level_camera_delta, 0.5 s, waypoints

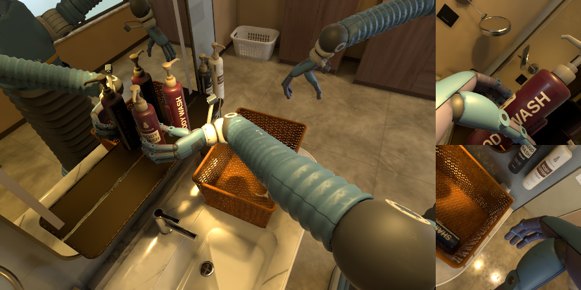R 293 629 806, 20 97 -10, -86 23 45, 97, tips 15 -15 141, 23 97 142, 6 97 142, -11 98 137. L -220 499 498, -95 -1 31, 31 1 95, 60, tips 15 5 143, 23 -69 142, 5 -70 142, -10 -71 138. Camera 937, -5 74 67, 100 6 0

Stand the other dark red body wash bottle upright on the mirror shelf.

R500500500500500500501t500501500i500500500m500499500r500499500 L500509499500500500485t502473504i498518494m501509497r500505498
